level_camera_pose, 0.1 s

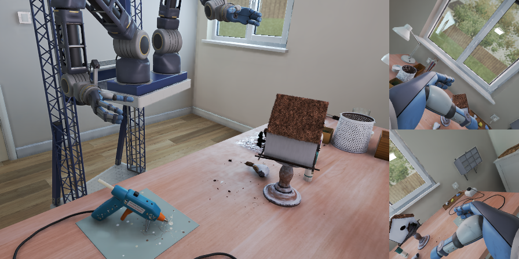R -183 230 706, 99 14 -6, -8 11 -99, 81, tips 13 -10 103, 18 89 104, 3 90 105, -11 90 102. L 162 -28 950, -14 8 -99, -98 -13 13, 81, tips 13 10 103, 18 -89 104, 3 -89 105, -11 -90 102. Camera 438, 2 38 92, 100 -5 0
R454558426599514494492511401081t500500500i500500500m500500500r500500500 L540493487486508401402487513081t500500500i500500500m500500500r500500500

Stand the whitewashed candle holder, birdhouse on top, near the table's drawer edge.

R466562421598518500499507400081
